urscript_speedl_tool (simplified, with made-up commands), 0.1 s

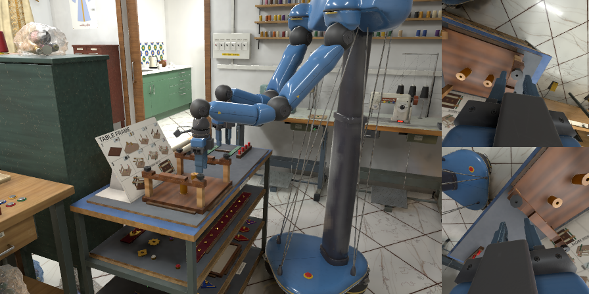R 12 448 1470, 0 100 0, -85 0 -53, 38. L -74 463 1195, 0 100 0, -26 0 -97, 38. Base. Camera 1436, 0 30 95, 100 0 0

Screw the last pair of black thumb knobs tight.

right: speedl(in_tool([0.062, 0.022, 0.015, -0.02, 0.03, -1.33]), a=5)
right: rq_move(153)
left: speedl(in_tool([0.000, -0.002, 0.005, 0.00, 0.00, 0.00]), a=5)
left: rq_move(153)
set_base([0.000, 0.000, 0.00])
